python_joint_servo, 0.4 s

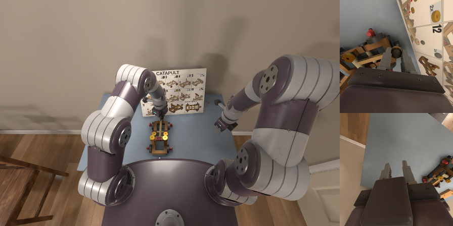R joints 15 1 36 120 0 23 130, 315 -258 174, 0 0 -100, -58 82 0, 34. L joints -18 41 29 83 1 28 -103, 459 57 68, -1 0 -100, 86 -51 0, 29. Torso joints 749. Base. Head 0 57. Camera 11 -1 811, 54 0 -84, 0 -100 0
right.servo_j([0.261, 0.024, 0.636, 2.091, -0.008, 0.393, 2.271])
right.gripper.move(0.034)
left.servo_j([-0.316, 0.708, 0.506, 1.447, 0.013, 0.487, -1.804])
left.gripper.move(0.029)
torso.move(0.749)
base.move(0.000, 0.000, 0.000)
head.move(0.000, 1.001)

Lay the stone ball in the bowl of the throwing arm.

right.servo_j([0.262, 0.023, 0.636, 2.092, -0.008, 0.393, 2.270])
left.servo_j([-0.317, 0.687, 0.501, 1.458, 0.013, 0.503, -1.803])
